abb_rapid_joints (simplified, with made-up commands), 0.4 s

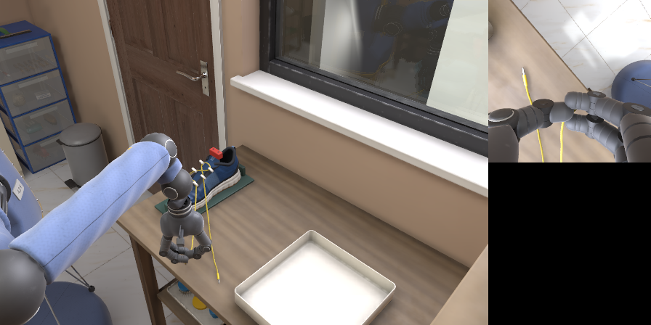R joints 156 65 -144 126 -84 24 -16, 547 -473 68, 0 1 -100, -91 41 1, 0, tips 0 -7 158, 15 3 158, -15 5 160. Torso joints 398. Base. Camera 374 -1257 961, 33 74 -59, 91 -42 -2
MoveAbsJ [156.3,65.0,-144.2,125.5,-83.6,24.3,-16.2], v10, fine, tool0;
g_MoveTo 0.0;
Set_thumb [0.0,-6.7,157.6];
Set_index [15.2,3.2,158.2];
Set_middle [-15.2,5.1,159.9];
Set_torso [398.4];
Set_base [0.0,0.0,0.0];

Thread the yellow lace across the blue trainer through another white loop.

MoveAbsJ [156.6,64.9,-144.8,125.5,-83.6,24.1,-16.4], v10, fine, tool0;
Set_thumb [0.0,-2.2,155.1];
Set_index [15.2,2.1,158.2];
Set_middle [-15.2,-0.4,157.3];
Set_base [0.0,-0.1,0.0];
